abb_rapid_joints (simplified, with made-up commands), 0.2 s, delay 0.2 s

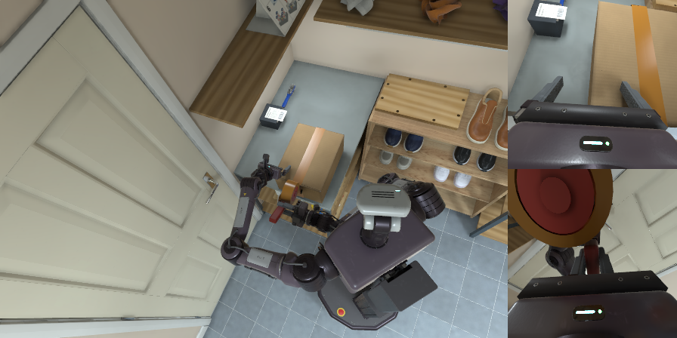R joints 32 12 -98 108 60 -27 -43, 405 184 1076, 81 59 0, -33 45 -83, 22. L joints 71 44 -82 88 -39 0 -107, 625 74 1008, 41 -60 -69, -81 -59 3, 110. Torso joints 814. Base. Camera -69 231 2394, 47 -3 -88, -47 -85 -23
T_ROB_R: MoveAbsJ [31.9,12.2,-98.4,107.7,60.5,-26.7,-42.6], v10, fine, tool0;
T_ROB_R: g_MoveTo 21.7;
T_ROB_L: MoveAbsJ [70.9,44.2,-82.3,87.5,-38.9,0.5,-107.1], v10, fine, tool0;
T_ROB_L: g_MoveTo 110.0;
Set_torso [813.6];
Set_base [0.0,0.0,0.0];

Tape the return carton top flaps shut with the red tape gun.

T_ROB_R: MoveAbsJ [30.2,7.8,-99.6,104.0,62.5,-26.0,-46.4], v150, fine, tool0;
T_ROB_R: g_MoveTo 0.0;
T_ROB_L: MoveAbsJ [70.7,44.0,-83.1,87.7,-38.8,-1.1,-108.0], v40, fine, tool0;
Set_base [0.0,-0.1,0.0];
